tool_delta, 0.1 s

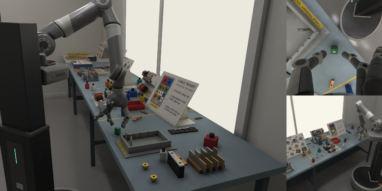R -125 535 1233, -1 100 0, -92 -1 40, 48, tips 0 -36 175, 30 124 158, 0 35 178, -30 125 157. Base. Camera 608, 1 29 96, 100 -3 0

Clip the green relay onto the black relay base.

R500501526500500500501t500500500i500501499m500500500r500501500
